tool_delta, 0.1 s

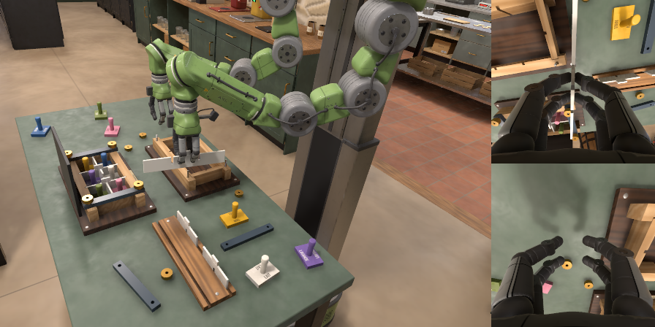R -271 622 1216, 0 100 -1, 61 -1 -79, 29, tips 19 -22 146, 18 22 146, -18 23 146, -18 -23 147. L -122 540 824, 0 100 -1, 39 -1 -92, 0, tips 19 7 146, 18 -8 146, -18 -8 146, -18 7 146. Base. Camera 697, 5 55 83, 100 -9 0

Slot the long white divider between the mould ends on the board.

R502499502501500500499i500500499m500499500r500500500 L520439506501501554500t500479488i500531480m500531481r500470480 B500500500
